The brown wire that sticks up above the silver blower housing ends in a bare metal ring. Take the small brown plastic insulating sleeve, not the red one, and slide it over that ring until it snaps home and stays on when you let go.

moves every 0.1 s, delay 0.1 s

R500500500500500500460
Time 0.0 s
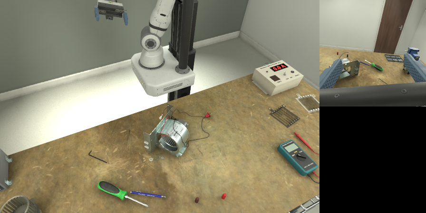C547 R447615474523507403407472475110e520574533

R503500496501497502460
R508501491503493505460
R515502483506488510460
R521503477509484516460
R525503473509480520460
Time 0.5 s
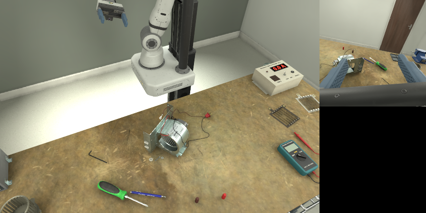C547 R453616467536519409416463459081e518574539

R524504473508479523460
R522504473507479525462
R522504474505480527500
R522504474503479528500
R521504474501479529500
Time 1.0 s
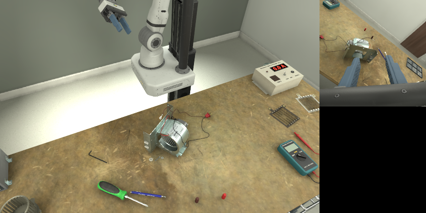C547 R465618454551548429459441430036e509572550

R520504472499479531500
R520504472497478532500
R520505471495477533500
R519507469494476534500
R520508467492475536500
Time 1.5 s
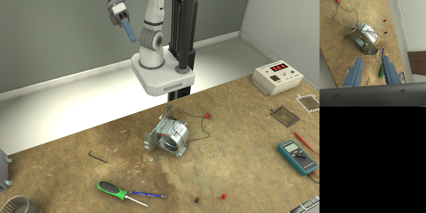C547 R475621439542573445525433430034e496571553

R521508465490473537500
R521509464489471538500
R520510463488469539500
R521511462488468538500
R521512462488468538500
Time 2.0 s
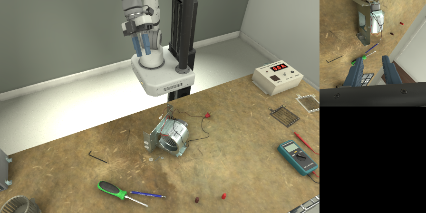C547 R485626421517583446589464473034e486569545

R521514462489468537500
R521515463490467537500
R522517463492467537500
R522518463493466537500
R522520463495466537500
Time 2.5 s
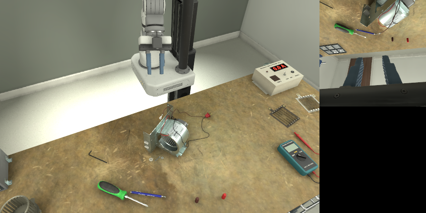C547 R497635400497578437587533537034e485568529

R521521464496466537500
R522523465497466537500
R522525465498466538500
R522526465499467538500
R521528465500468538500
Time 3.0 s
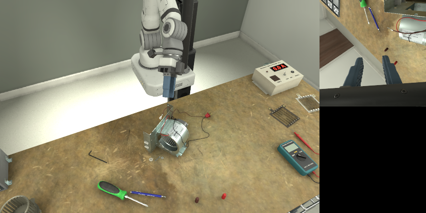C547 R508646384488572431524569568034e491571509

R522531465501468539500
R522533464502468539500
R523535463502469539500
R523537462502470540500
R524538461501472539500
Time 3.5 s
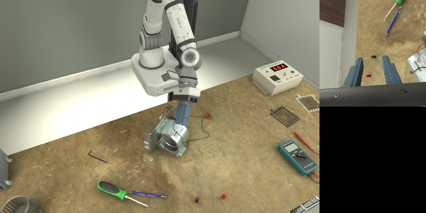C547 R520666363481563425434548557034e501580486

R525539460500473537500
R525540460500476533500
R523541460499479530500
R522542461499484524500
R521543462499489515500
